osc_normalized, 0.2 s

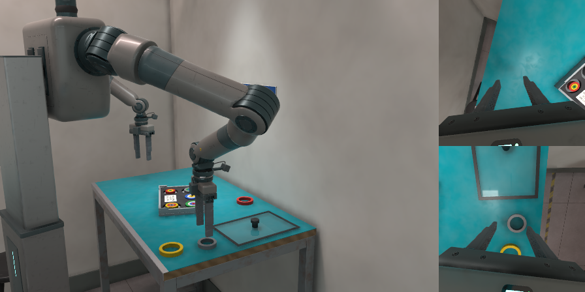R 329 -312 61, 1 0 -100, -36 -93 0, 84. L 541 420 129, 0 0 -100, 26 -97 0, 64. Camera -435 -1243 612, 65 73 -22, 74 -67 -1

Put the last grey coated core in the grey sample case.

[-0.001, -0.036, -0.030, 0.001, 0.000, 0.009, -0.31, 0.000, 0.000, 0.000, 0.000, 0.000, 0.000, 0.00]
